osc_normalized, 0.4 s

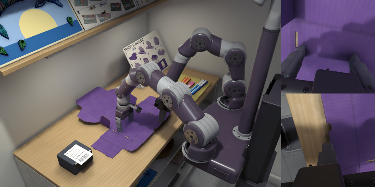R 360 -28 61, 4 26 -97, 100 -2 4, 0. L 537 66 15, 1 0 -100, 0 -100 0, 94. Base. Camera -179 894 962, 49 -67 -56, -82 -57 -3

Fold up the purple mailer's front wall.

[-0.033, -0.004, -0.230, 0.001, -0.043, -0.009, 0.99, 0.000, 0.000, 0.000, 0.000, 0.000, 0.000, -1.00, 0.000, 0.000, 0.000]
